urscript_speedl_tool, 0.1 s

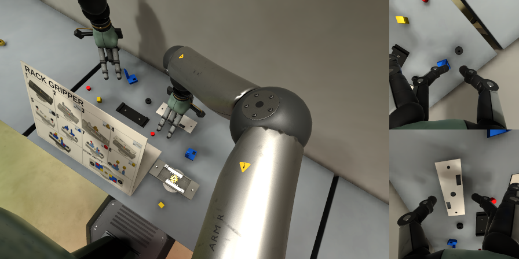R 19 669 323, 0 100 -1, -57 -1 -82, 71, tips 0 -45 145, 23 100 132, 0 43 147, -23 100 132. L -246 626 539, 0 100 1, -9 -1 100, 20, tips 0 20 145, 23 -102 129, 0 -18 147, -23 -102 129. Base. Camera 1582, 11 93 36, 99 -11 0

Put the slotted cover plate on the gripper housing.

speedl(in_tool([-0.047, -0.013, 0.024, 0.01, 0.03, -0.13]), a=5) # right
rq_move(111) # right
set_thumb([0.000, 0.000, 0.000]) # right
set_index([0.000, 0.000, 0.000]) # right
set_middle([0.000, 0.000, 0.000]) # right
set_ring([0.000, 0.000, 0.000]) # right
speedl(in_tool([0.033, 0.039, -0.004, 0.00, 0.00, 0.00]), a=5) # left
rq_move(215) # left
set_thumb([0.000, 0.000, 0.000]) # left
set_index([0.000, 0.000, 0.000]) # left
set_middle([0.000, 0.000, 0.000]) # left
set_ring([0.000, 0.000, 0.000]) # left
set_base([0.000, 0.000, 0.00])
